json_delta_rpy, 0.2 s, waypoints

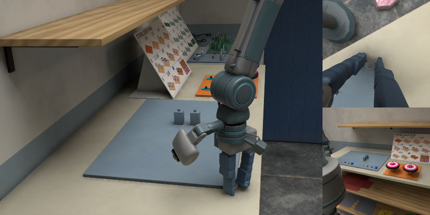R 569 194 12, 1 -1 -100, 91 42 0, 27. Base. Camera 818 1022 536, -10 -93 -34, -99 13 -5

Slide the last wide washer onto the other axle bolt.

{"arm": {"position": {"x": 0.1, "y": 0.4, "z": 3.0}, "rotation": {"roll": 0.0, "pitch": -0.1, "yaw": 0.0}, "grip": 0.27}, "base": {"forward": 0.1, "left": 0.2, "turn_left": 0.0}}
